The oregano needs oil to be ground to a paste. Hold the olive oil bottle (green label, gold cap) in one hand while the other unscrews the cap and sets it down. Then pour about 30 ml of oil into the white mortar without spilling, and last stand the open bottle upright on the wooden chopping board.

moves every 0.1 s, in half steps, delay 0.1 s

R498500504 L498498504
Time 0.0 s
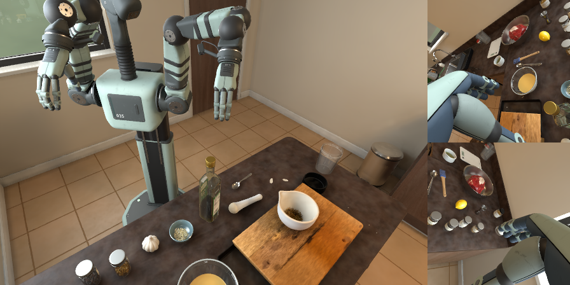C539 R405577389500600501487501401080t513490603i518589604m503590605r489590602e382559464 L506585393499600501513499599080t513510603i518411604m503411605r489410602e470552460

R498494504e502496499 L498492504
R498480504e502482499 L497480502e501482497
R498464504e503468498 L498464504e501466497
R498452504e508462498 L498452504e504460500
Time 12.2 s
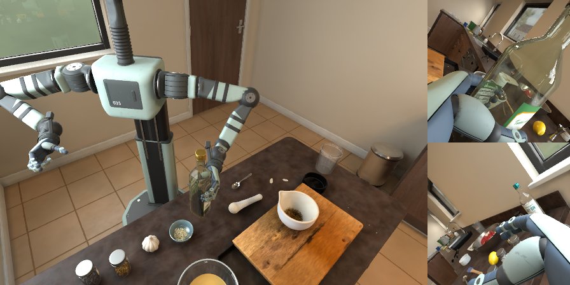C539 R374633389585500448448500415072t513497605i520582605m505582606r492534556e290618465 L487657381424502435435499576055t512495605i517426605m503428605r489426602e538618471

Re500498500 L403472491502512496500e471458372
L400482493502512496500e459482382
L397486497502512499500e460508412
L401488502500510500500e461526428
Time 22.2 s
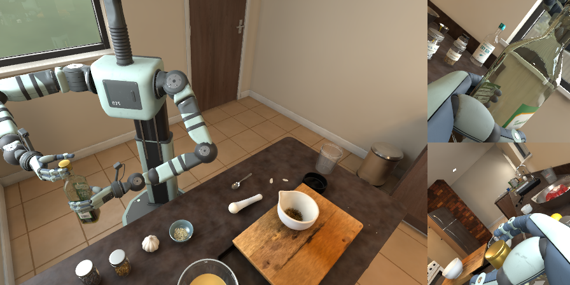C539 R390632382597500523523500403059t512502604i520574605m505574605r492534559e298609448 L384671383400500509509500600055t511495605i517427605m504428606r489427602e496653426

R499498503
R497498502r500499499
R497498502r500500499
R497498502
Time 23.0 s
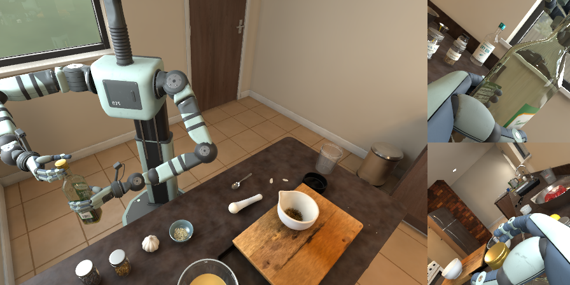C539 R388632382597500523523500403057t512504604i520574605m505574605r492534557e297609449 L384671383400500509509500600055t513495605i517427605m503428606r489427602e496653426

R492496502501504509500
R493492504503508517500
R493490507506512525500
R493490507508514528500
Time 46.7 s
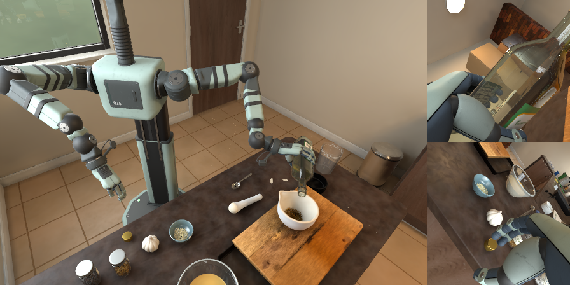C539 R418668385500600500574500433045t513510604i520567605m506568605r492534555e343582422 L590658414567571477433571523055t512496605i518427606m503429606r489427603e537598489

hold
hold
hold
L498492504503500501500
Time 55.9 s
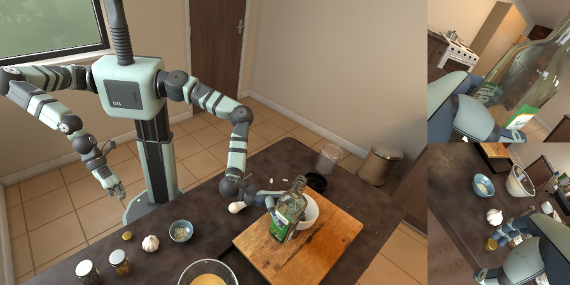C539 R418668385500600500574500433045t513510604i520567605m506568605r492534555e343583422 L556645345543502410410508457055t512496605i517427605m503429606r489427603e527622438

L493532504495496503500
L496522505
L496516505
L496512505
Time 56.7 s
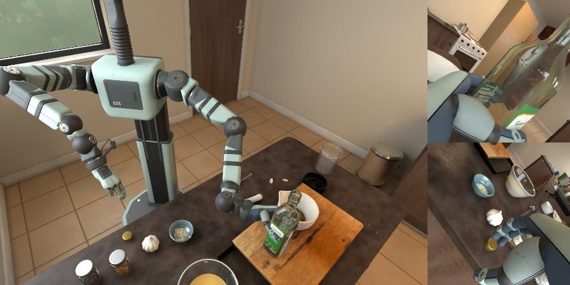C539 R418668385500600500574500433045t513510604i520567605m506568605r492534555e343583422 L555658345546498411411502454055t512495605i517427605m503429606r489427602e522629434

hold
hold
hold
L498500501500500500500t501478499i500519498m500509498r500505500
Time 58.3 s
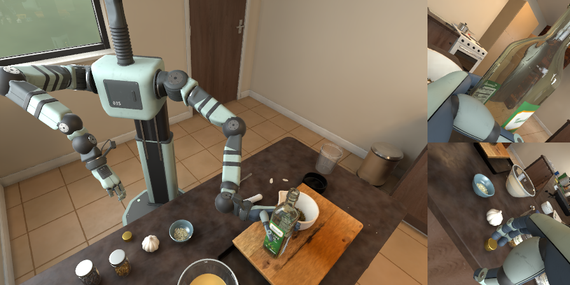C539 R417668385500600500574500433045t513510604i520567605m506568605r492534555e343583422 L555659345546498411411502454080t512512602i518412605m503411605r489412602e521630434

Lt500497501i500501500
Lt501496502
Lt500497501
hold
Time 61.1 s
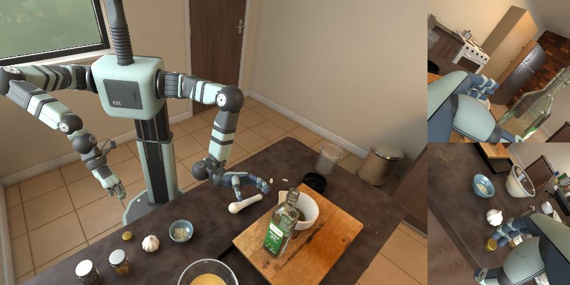C539 R418668385500600500574500433045t513510604i520567605m506568605r492534555e343583422 L534646369546498411411502454080t513511603i518411604m503410605r489410602e515594424

hold
hold
L500498504
hold
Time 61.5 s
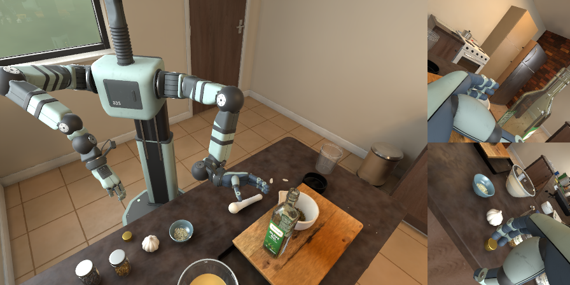C539 R417668385500600500574500433045t513510604i520567605m506568605r492534555e343583422 L534646369546498411411502454080t513511603i518411604m503410605r489410602e515594424

L499498503
hold
hold
hold
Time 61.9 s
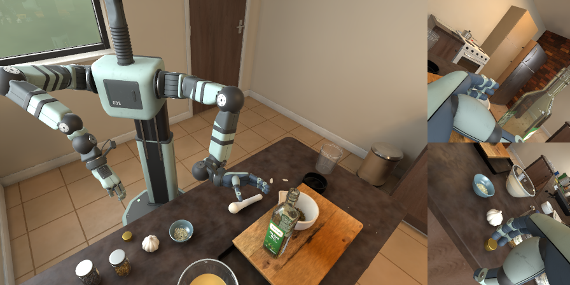C539 R418668385500600500574500433045t513510604i520567605m506568605r492534555e343583422 L534646369546498411411502454080t513511603i518411604m503410605r489410602e515594424

hold
hold
hold
hold
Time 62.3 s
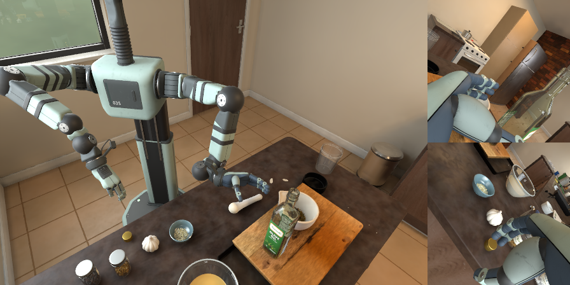C539 R418668385500600500574500433045t513510604i520567605m506568605r492534555e343583422 L534646369546498411411502454080t513511603i518411604m503410605r489410602e515594424

hold
hold
hold
hold
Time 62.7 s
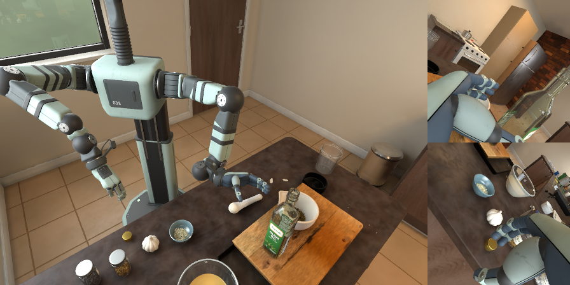C539 R418668385500600500574500433045t513510604i520567605m506568605r492534555e343583422 L534646369546498411411502454080t513511603i518411604m503410605r489410602e515594424

hold
hold
hold
hold
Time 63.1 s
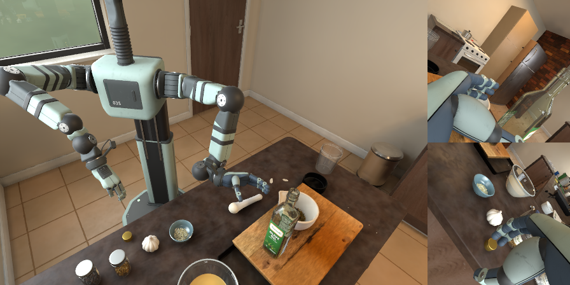C539 R418668385500600500574500433045t513510604i520567605m506568605r492534555e343583422 L534646369546498411411502454080t513511603i518411604m503410605r489410602e515594424

hold
hold
hold
hold
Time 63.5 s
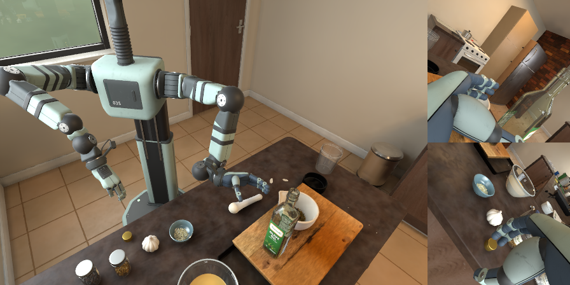C539 R418668385500600500574500433045t513510604i520567605m506568605r492534555e343583422 L534646369546498411411502454080t513511603i518411604m503410605r489410602e515594424

hold
hold
hold
hold
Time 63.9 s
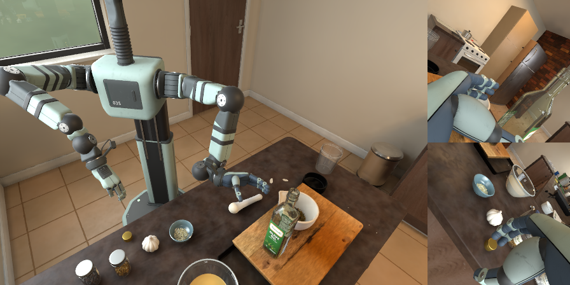C539 R418668385500600500574500433045t513510604i520567605m506568605r492534555e343583422 L534646369546498411411502454080t513511603i518411604m503410605r489410602e515594424

hold
hold
hold
hold
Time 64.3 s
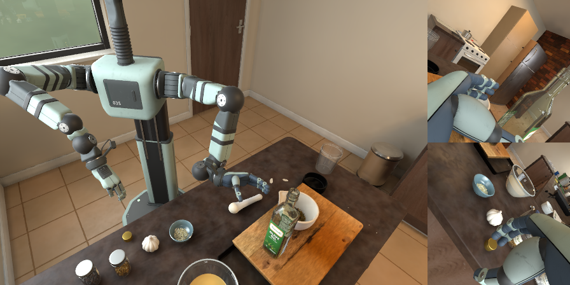C539 R418668385500600500574500433045t513510604i520567605m506568605r492534555e343583422 L534646369546498411411502454080t513511603i518411604m503410605r489410602e515594424

hold
hold
hold
hold
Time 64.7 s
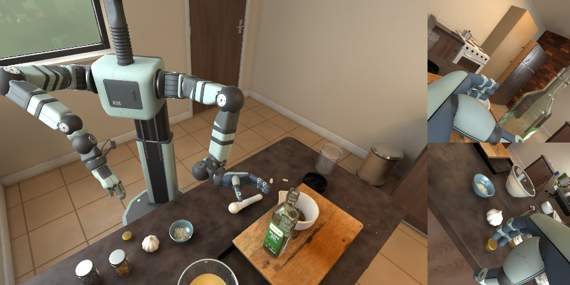C539 R418668385500600500574500433045t513510604i520567605m506568605r492534555e343583422 L534646369546498411411502454080t513511603i518411604m503410605r489410602e515594424

hold
hold
hold
hold
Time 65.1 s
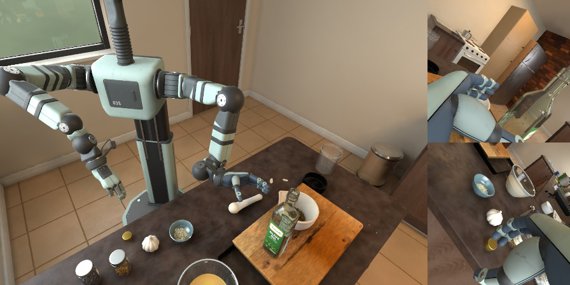C539 R418668385500600500574500433045t513510604i520567605m506568605r492534555e343583422 L534646369546498411411502454080t513511603i518411604m503410605r489410602e515594424

hold
hold
hold
hold
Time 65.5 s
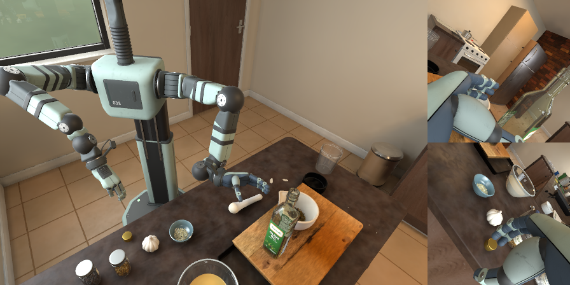C539 R418668385500600500574500433045t513510604i520567605m506568605r492534555e343583422 L534646369546498411411502454080t513511603i518411604m503410605r489410602e515594424

hold
hold
hold
hold
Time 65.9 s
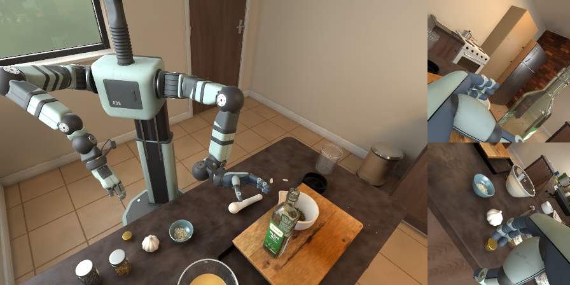C539 R418668385500600500574500433045t513510604i520567605m506568605r492534555e343583422 L534646369546498411411502454080t513511603i518411604m503410605r489410602e515594424

hold
hold
hold
hold
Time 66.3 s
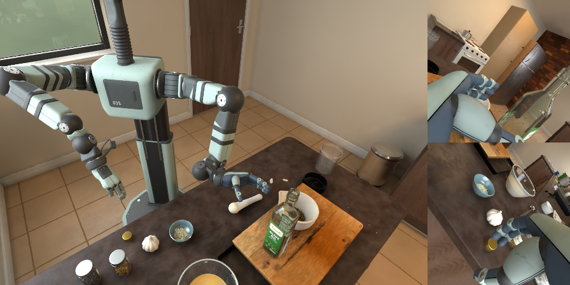C539 R418668385500600500574500433045t513510604i520567605m506568605r492534555e343583422 L534646369546498411411502454080t513511603i518411604m503410605r489410602e515594424

hold
hold
hold
hold
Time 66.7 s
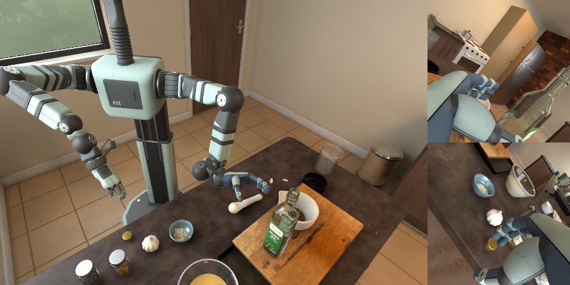C539 R418668385500600500574500433045t513510604i520567605m506568605r492534555e343583422 L534646369546498411411502454080t513511603i518411604m503410605r489410602e515594424

hold
hold
hold
hold
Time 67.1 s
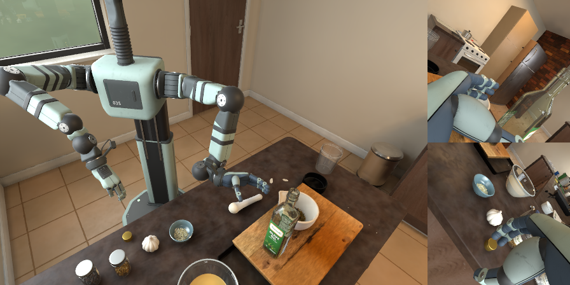C539 R418668385500600500574500433045t513510604i520567605m506568605r492534555e343583422 L534646369546498411411502454080t513511603i518411604m503410605r489410602e515594424

hold
hold
hold
hold
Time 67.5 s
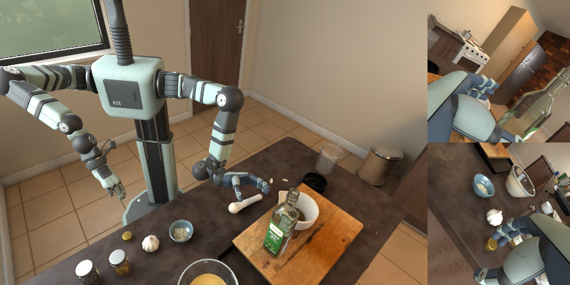C539 R418668385500600500574500433045t513510604i520567605m506568605r492534555e343583422 L534646369546498411411502454080t513511603i518411604m503410605r489410602e515594424

hold
hold
hold
hold
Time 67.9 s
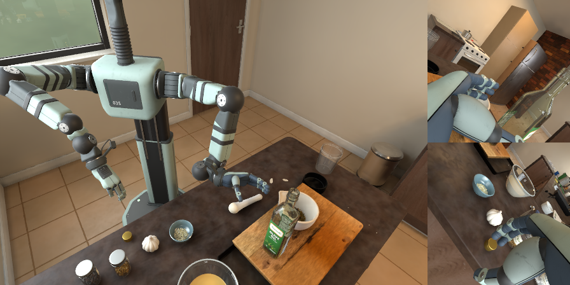C539 R418668385500600500574500433045t513510604i520567605m506568605r492534555e343583422 L534646369546498411411502454080t513511603i518411604m503410605r489410602e515594424

hold
hold
hold
hold
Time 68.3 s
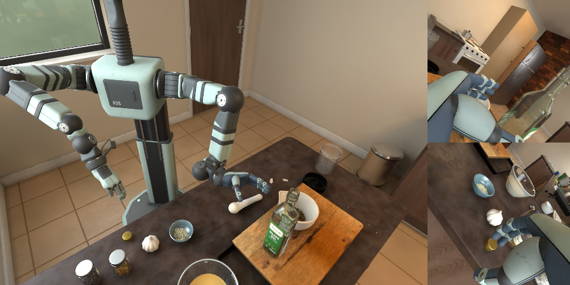C539 R418668385500600500574500433045t513510604i520567605m506568605r492534555e343583422 L534646369546498411411502454080t513511603i518411604m503410605r489410602e515594424

hold
hold
hold
hold
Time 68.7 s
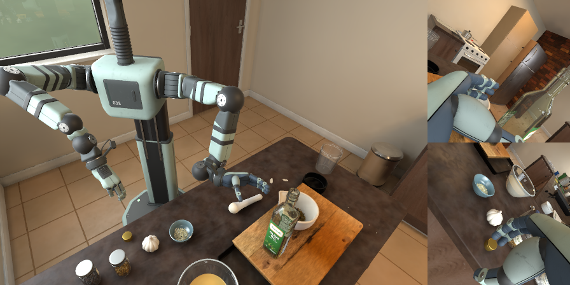C539 R418668385500600500574500433045t513510604i520567605m506568605r492534555e343583422 L534646369546498411411502454080t513511603i518411604m503410605r489410602e515594424

hold
hold
hold
hold
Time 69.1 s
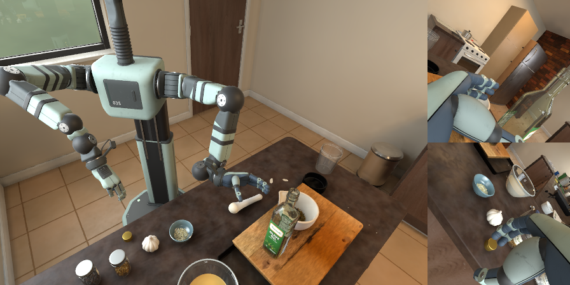C539 R418668385500600500574500433045t513510604i520567605m506568605r492534555e343583422 L534646369546498411411502454080t513511603i518411604m503410605r489410602e515594424

hold
hold
hold
hold
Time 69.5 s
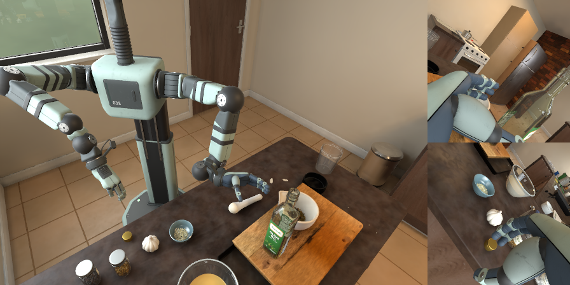C539 R418668385500600500574500433045t513510604i520567605m506568605r492534555e343583422 L534646369546498411411502454080t513511603i518411604m503410605r489410602e515594424

hold
hold
hold
hold
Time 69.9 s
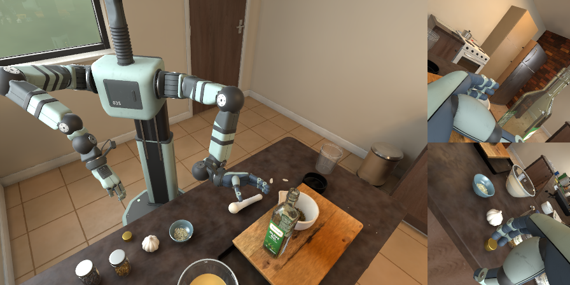C539 R418668385500600500574500433045t513510604i520567605m506568605r492534555e343583422 L534646369546498411411502454080t513511603i518411604m503410605r489410602e515594424

hold
hold
hold
hold
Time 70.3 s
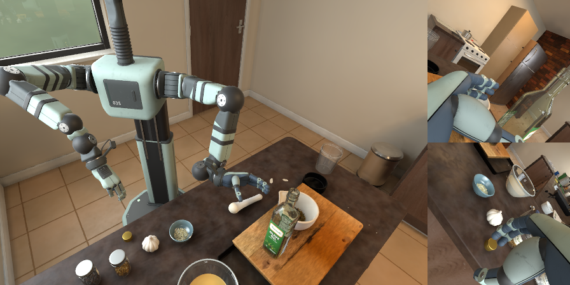C539 R418668385500600500574500433045t513510604i520567605m506568605r492534555e343583422 L534646369546498411411502454080t513511603i518411604m503410605r489410602e515594424

hold
hold
hold
hold
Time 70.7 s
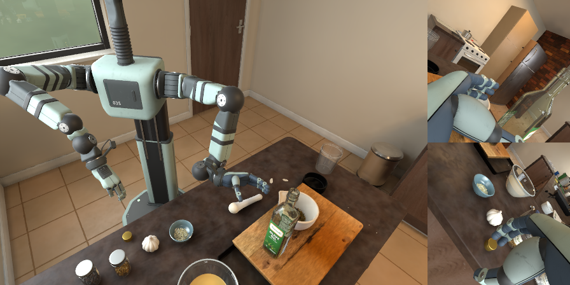C539 R418668385500600500574500433045t513510604i520567605m506568605r492534555e343583422 L534646369546498411411502454080t513511603i518411604m503410605r489410602e515594424

hold
hold
hold
hold
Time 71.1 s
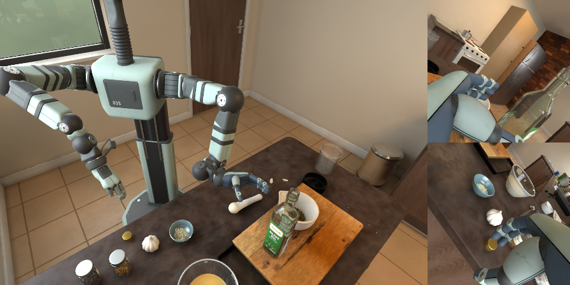C539 R418668385500600500574500433045t513510604i520567605m506568605r492534555e343583422 L534646369546498411411502454080t513511603i518411604m503410605r489410602e515594424

hold
hold
hold
hold
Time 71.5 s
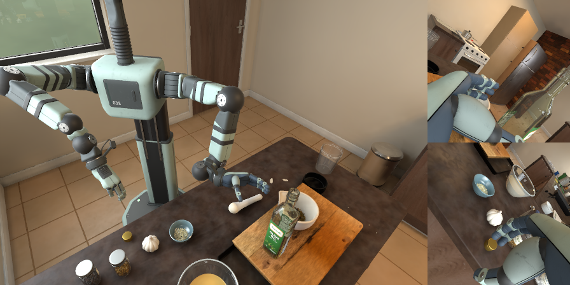C539 R418668385500600500574500433045t513510604i520567605m506568605r492534555e343583422 L534646369546498411411502454080t513511603i518411604m503410605r489410602e515594424

hold
hold
hold
hold
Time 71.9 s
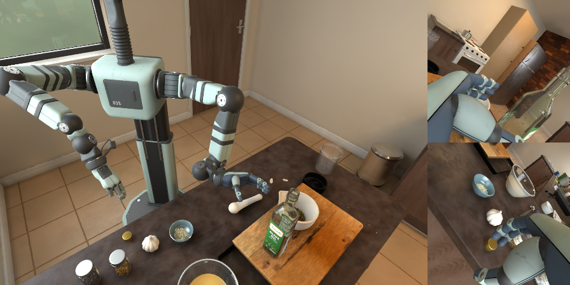C539 R418668385500600500574500433045t513510604i520567605m506568605r492534555e343583422 L534646369546498411411502454080t513511603i518411604m503410605r489410602e515594424

hold
hold
hold
hold
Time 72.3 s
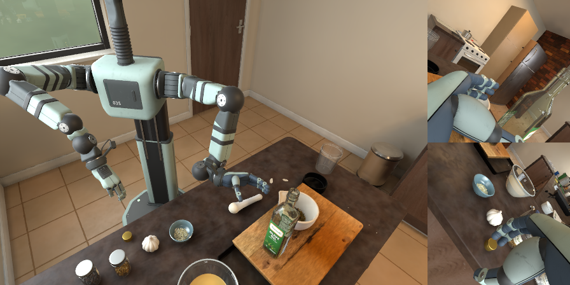C539 R418668385500600500574500433045t513510604i520567605m506568605r492534555e343583422 L534646369546498411411502454080t513511603i518411604m503410605r489410602e515594424

hold
hold
hold
hold
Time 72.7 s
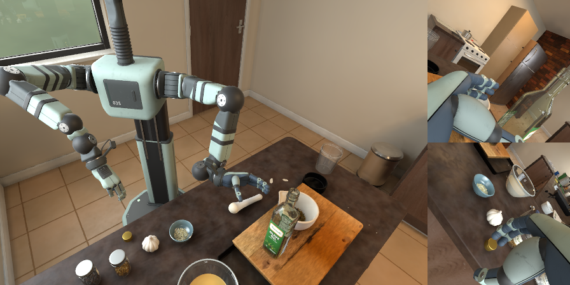C539 R418668385500600500574500433045t513510604i520567605m506568605r492534555e343583422 L534646369546498411411502454080t513511603i518411604m503410605r489410602e515594424

hold
hold
hold
hold
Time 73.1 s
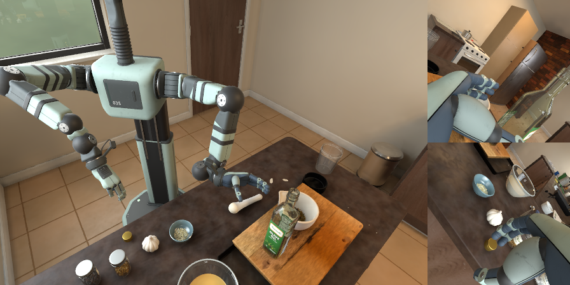C539 R418668385500600500574500433045t513510604i520567605m506568605r492534555e343583422 L534646369546498411411502454080t513511603i518411604m503410605r489410602e515594424

hold
hold
hold
hold
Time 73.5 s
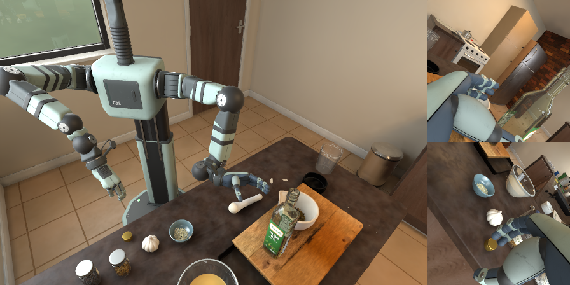C539 R418668385500600500574500433045t513510604i520567605m506568605r492534555e343583422 L534646369546498411411502454080t513511603i518411604m503410605r489410602e515594424

hold
hold
hold
hold
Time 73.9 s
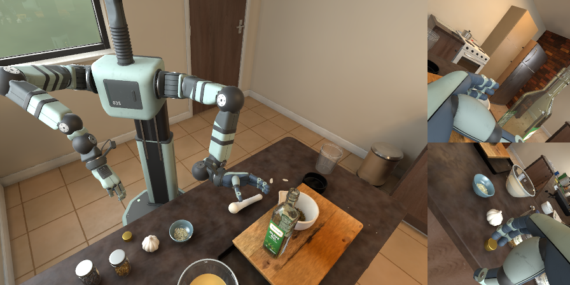C539 R418668385500600500574500433045t513510604i520567605m506568605r492534555e343583422 L534646369546498411411502454080t513511603i518411604m503410605r489410602e515594424

hold
hold
hold
hold
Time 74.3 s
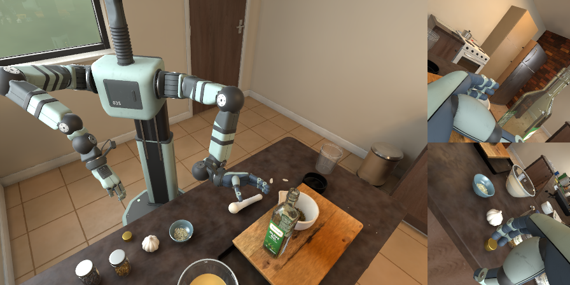C539 R418668385500600500574500433045t513510604i520567605m506568605r492534555e343583422 L534646369546498411411502454080t513511603i518411604m503410605r489410602e515594424

hold
hold
hold
hold
